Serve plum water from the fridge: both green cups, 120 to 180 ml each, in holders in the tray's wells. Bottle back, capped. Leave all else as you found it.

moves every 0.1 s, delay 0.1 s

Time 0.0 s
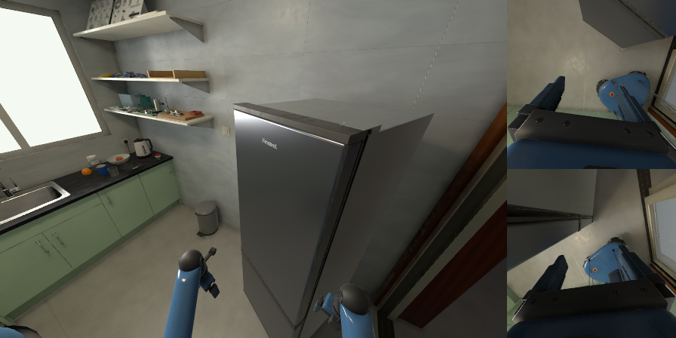C528 R570693321499599514576510436094e557659238 L452693349508598515582503442094e449658263 E509529

hold
E508499
E528498
E558496
E590494
E618492
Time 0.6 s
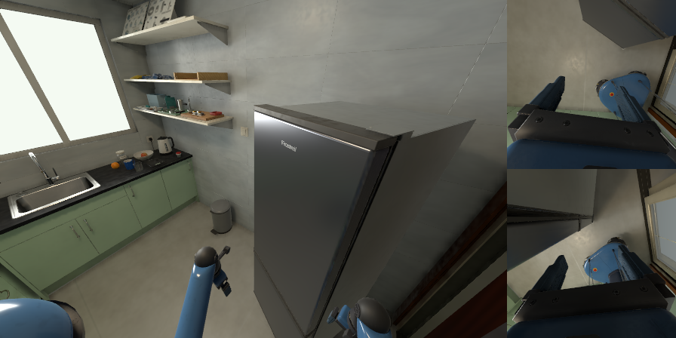C528 R583693310501599514566510425094e557659230 L470693355510598514572503431094e455659271 E518529

E638491
E649491
E650491
E641491
E622492
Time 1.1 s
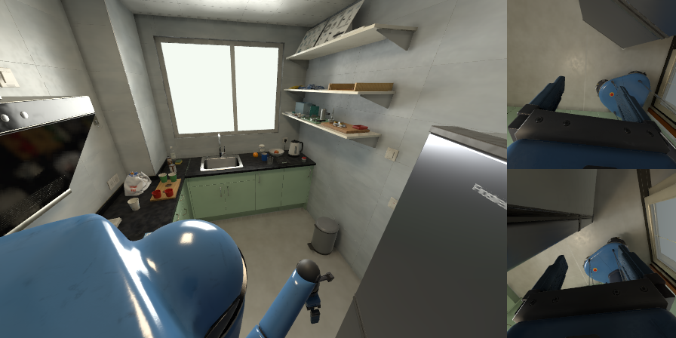C525 R615694230511599510496510401094e541660190 L565694341517599503504503400094e496660291 E561526

E595493
E561496
hold
hold
hold
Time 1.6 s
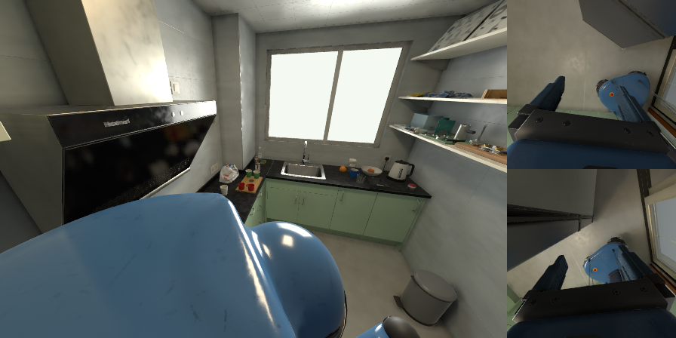C523 R606694184514599505456510411094e522661177 L605694305517599496463503407094e521660288 E585524

hold
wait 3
R500497500 L500497500
R500491500e500491500 L500491500e500491500
R500486500e499484500 L500485500e499484500
R499486500e499484500 L500486500e499484500
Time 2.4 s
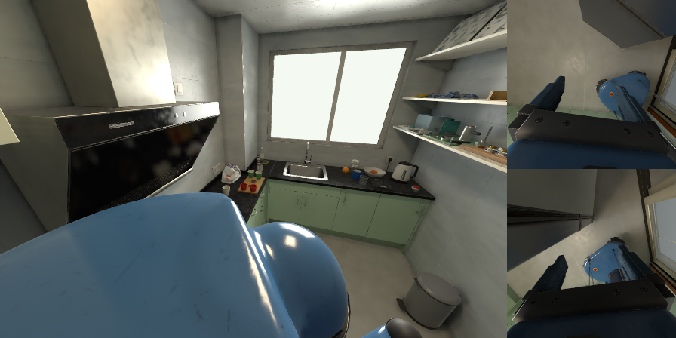C523 R606694183514599504455510411094e522662177 L605694305517598496462503407094e521661288 E586524

R499493500e499492500 L499493500
R500498500
hold
hold
hold
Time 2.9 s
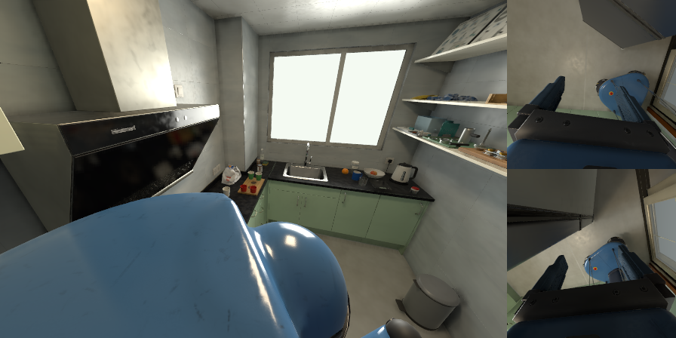C523 R605695183514599504455510411094e521661177 L605694305517599496462503407094e521660287 E586524

R498499502502508500493 L494500488497504496493
R497499504505517500500 L488500474493508491500
R495499505507523500500 L482497465491511488500
R495499505508527500500 L479493460489512486500
R495499506509528500500 L477488458488511485500
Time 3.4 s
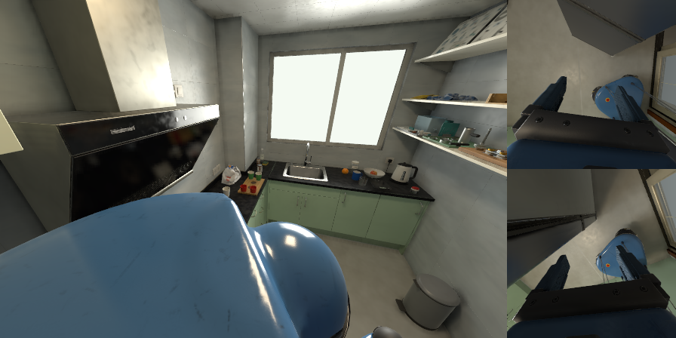C523 R604694185515598508433517428087e520661177 L599694293529594483451500413087e510661285 E586524

R495500507509529501500 L477484460489510485500
R496499507509529502500 L478480462489509486500
R496499506510529502500 L478476464489508486500
R495499506510528502500 L478472467489507486500
R495498506510528503500 L478470471489506487500
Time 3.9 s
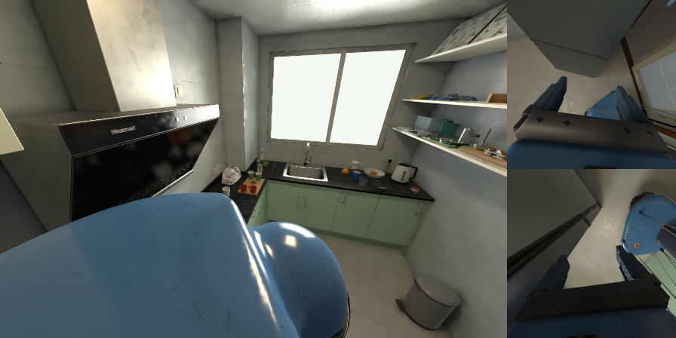C523 R602694188519597516405523478087e514661177 L587683271548577459436499423087e485658279 E586524

R495498507510528503500 L482473477491504490500
R496498507511528504500 L487479484494503493500
R496497507511528504500 L493489491497502496500
R496497506511528505500
R496498506511527505500 L501500500
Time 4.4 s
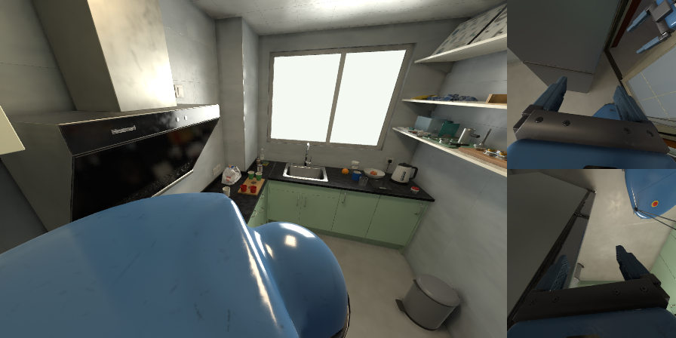C523 R599693192524594524407514535087e509661177 L580672262556565448431500427087e471652276 E586524

R496497507512527505500
R495497507512527506500
R495496506512527507500
R495496506512527507500
R495496506512527507500
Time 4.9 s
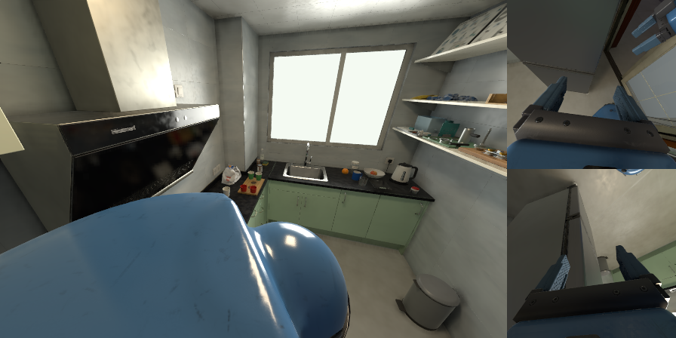C523 R597691195527591532438492578087e504660177 L580672262556565448431500427087e471653276 E586524

R496495506513526508500
R496495506513526508500
R495495506513526508500
R495495507514525509500
R495495506514525509500
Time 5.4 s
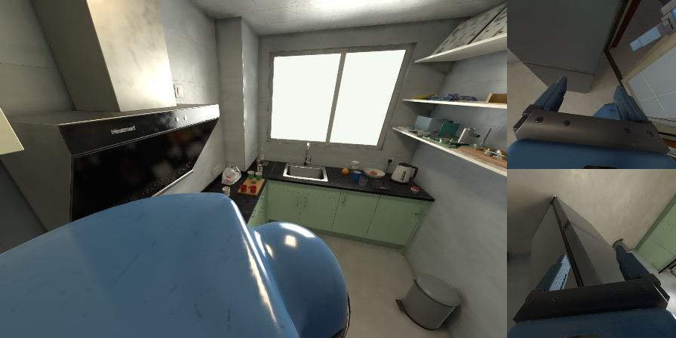C523 R594688199531587539485464592087e499659177 L580672262556565448431500427087e471653276 E586524

R495494506514525510500
R496494506514525510500
R496494506514525510500
R495493506514524511500
R495493506514523511500
